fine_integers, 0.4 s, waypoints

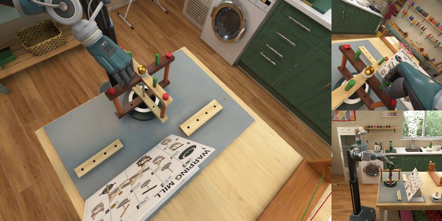R 496 -5 283, 4 7 -100, 82 57 7, 5, tips 12 37 124, 21 56 126, 4 58 126, -12 69 122, -28 71 109. Base. Camera 833 -50 726, -35 24 -91, 40 91 9
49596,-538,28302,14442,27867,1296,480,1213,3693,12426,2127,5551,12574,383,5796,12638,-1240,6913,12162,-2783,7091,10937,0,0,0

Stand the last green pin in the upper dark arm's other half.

49601,-615,27411,14471,27891,1227,0,1210,4671,12132,2114,5219,12450,434,5145,12393,-1247,6940,12167,-2775,7077,10936,-9,0,3
